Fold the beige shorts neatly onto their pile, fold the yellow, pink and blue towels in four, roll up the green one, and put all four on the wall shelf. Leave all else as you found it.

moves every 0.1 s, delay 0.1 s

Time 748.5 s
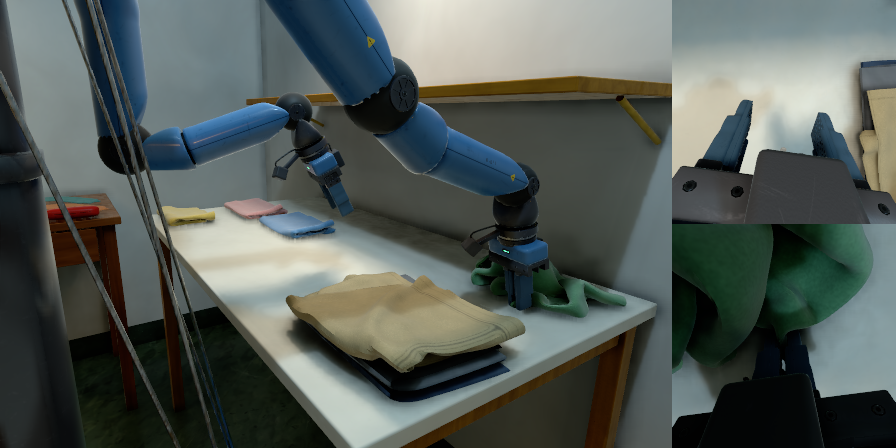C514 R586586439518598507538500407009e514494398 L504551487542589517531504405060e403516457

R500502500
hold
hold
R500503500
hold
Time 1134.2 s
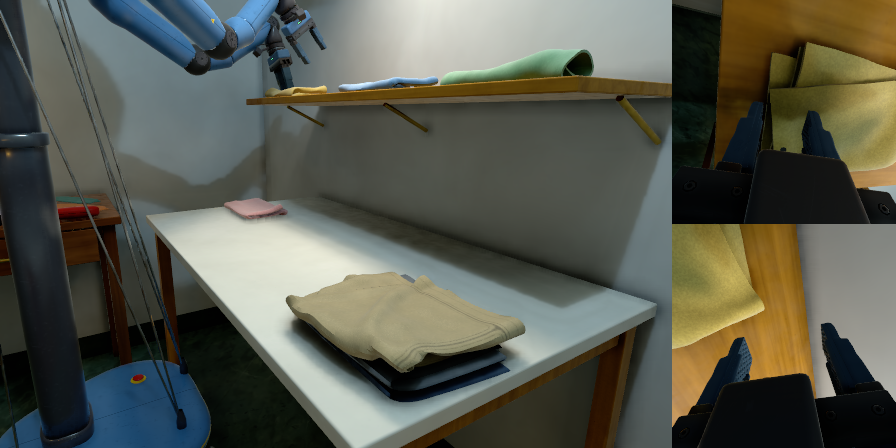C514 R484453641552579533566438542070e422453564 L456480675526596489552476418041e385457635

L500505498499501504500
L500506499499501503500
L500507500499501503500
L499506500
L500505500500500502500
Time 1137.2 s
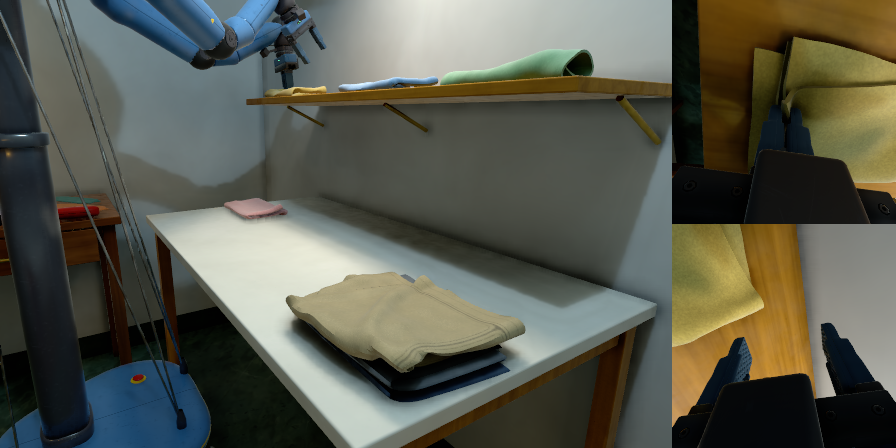C514 R484453641552579533566438542070e422453564 L457483671511599494553489416006e390453631

L500502500
hold
hold
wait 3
L501498500
L501495500499500498500
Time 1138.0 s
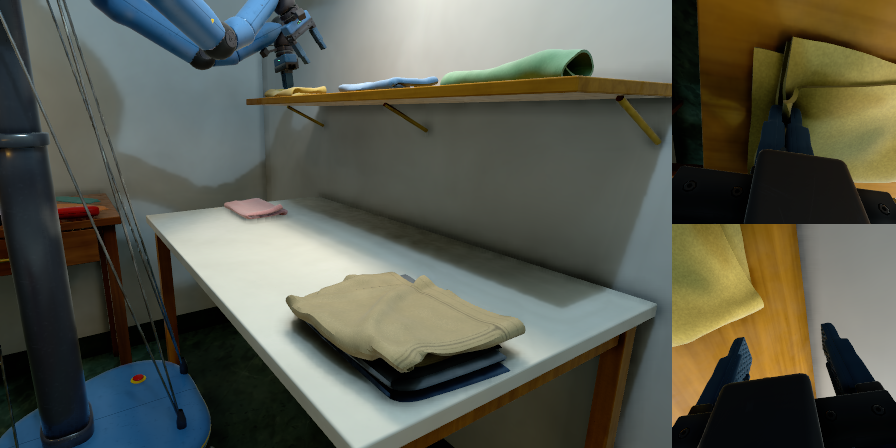C514 R484453641552579533566438542070e422453564 L458483671511599495553490416006e390453631

L502493500499500497500
L502493500500500497500
L502493501500500498500
L502494501499500498500
L503495501
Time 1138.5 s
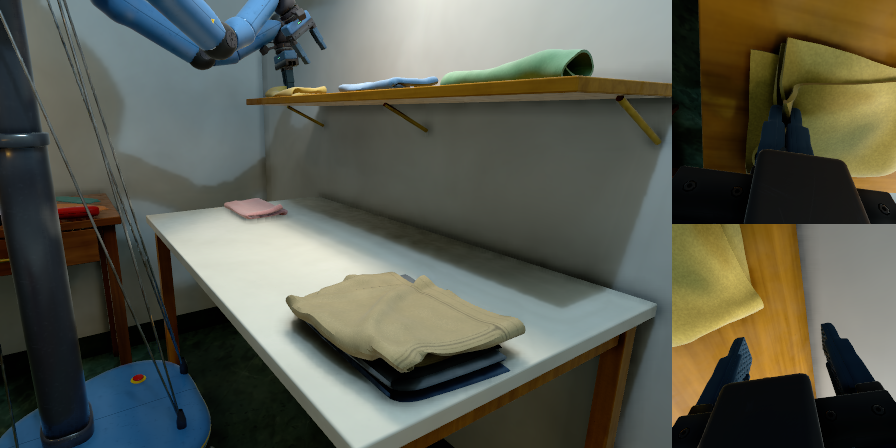C514 R484453641552579533566438542070e422453564 L459480671514599494553487416005e390453632

L504496501499500499500
L506496502498500499500
L507497503
L507498504498500500500
L507498503
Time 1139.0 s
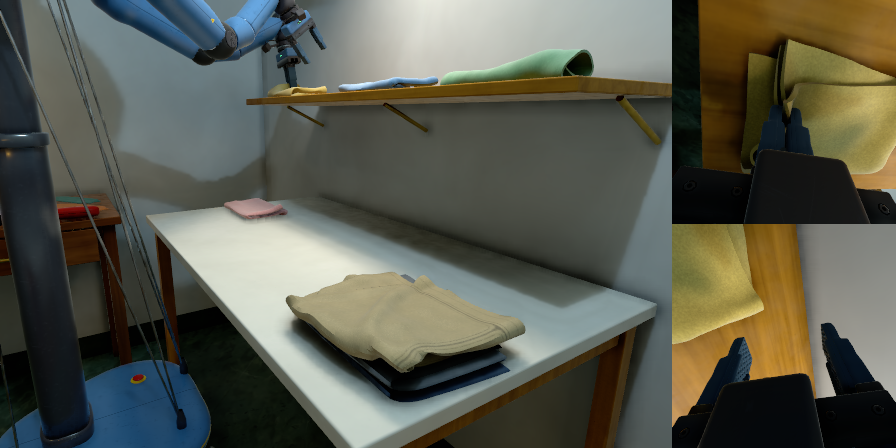C514 R484453641552579533566438542070e422453564 L461478673516598491553484417005e392449633

L504499502499500499500
hold
L500499500
hold
hold
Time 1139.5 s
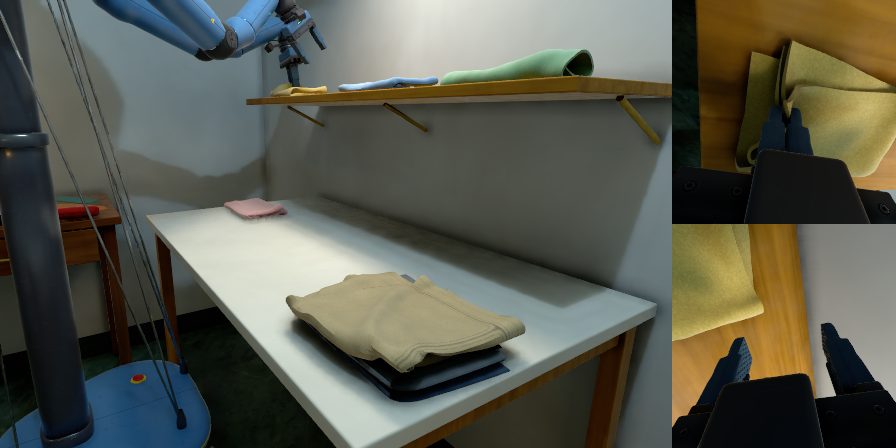C514 R484453641552579533566438542070e422453564 L463478674516598490553482417005e393446635

L497501498501500500500
L493501497
L492502496501500500500
L493502497501500500500
L494502497502500501500
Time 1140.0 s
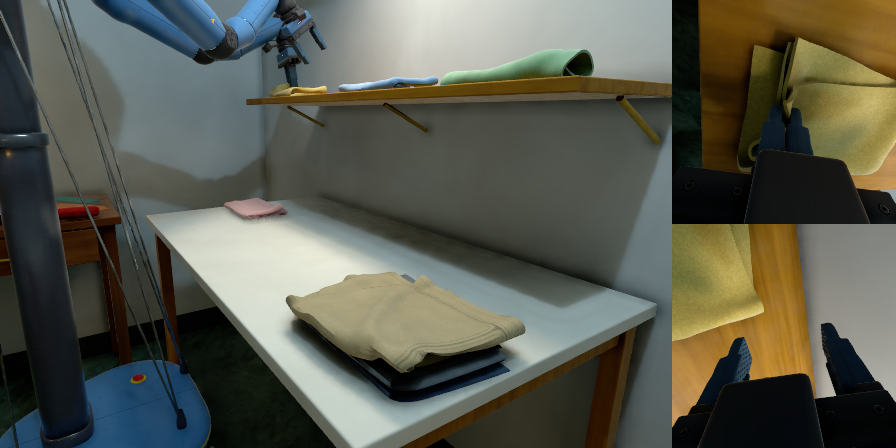C514 R484453641552579533566438542070e422453564 L461478673517598491553484417005e391449634

L494502497
L495503497
L496504498500500501500
L496506498500501502500
L496506498500501502500
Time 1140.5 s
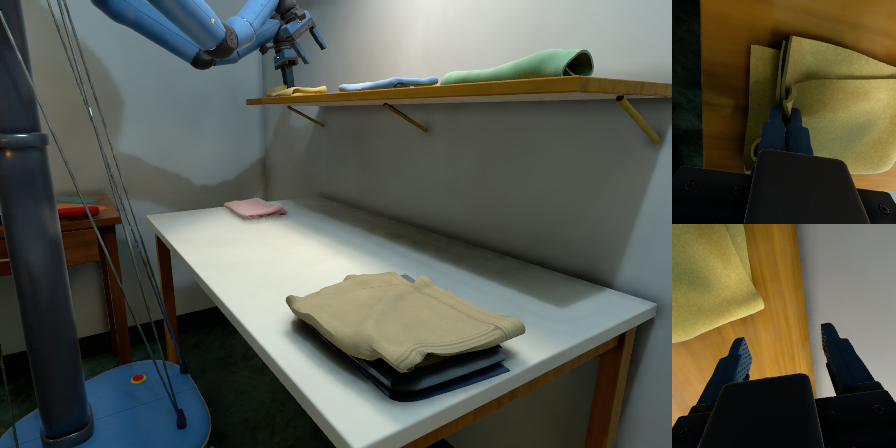C514 R484453641552579533566438542070e422453564 L458480671515599493553486416005e390453632

L497506498500500502500
L497505499500500503500
hold
L499501500499500501510
L498502501
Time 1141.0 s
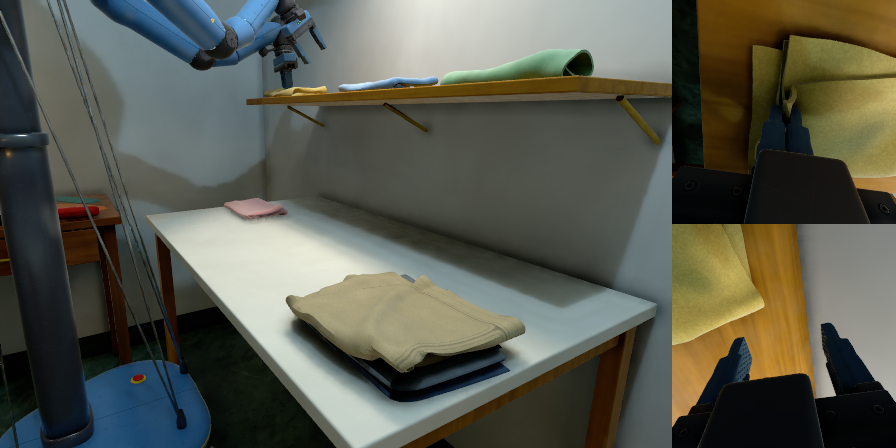C514 R484453641552579533566438542070e422453564 L457483671511599493553488416005e390454631

L497501503500500500519
L497501504500500500500
L497501505499500500520
L497500505
L497499504500500499500
